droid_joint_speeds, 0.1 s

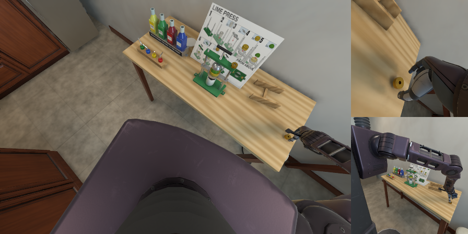R joints 67 60 -120 64 -151 23 -97, 481 -503 42, -7 -21 -98, 94 -33 0, 35, tips 12 6 105, 13 72 106, 6 37 62, -8 33 56, -17 32 50. Torso joints 808. Base. Camera 97 20 680, 28 15 -95, 45 -89 0

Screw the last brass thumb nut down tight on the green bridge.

[-0.06, 0.04, 0.07, 0.09, -0.14, 0.06, 0.10, 0.60, 0.001, 0.039, 0.000, -0.016, -0.028, 0.000, 0.000, 0.000, 0.000, 0.000, 0.000, 0.000, 0.000, 0.000, 0.000, 0.000, 0.000, 0.000, 0.00]
